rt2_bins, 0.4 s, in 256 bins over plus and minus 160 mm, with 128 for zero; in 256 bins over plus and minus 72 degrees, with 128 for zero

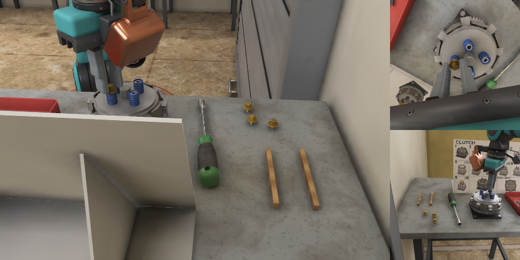R 576 163 115, 0 0 -100, -71 71 0, 17. Camera 1064 285 391, -79 2 -61, 3 100 0

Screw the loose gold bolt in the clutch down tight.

0 128 128 128 129 128 211 216
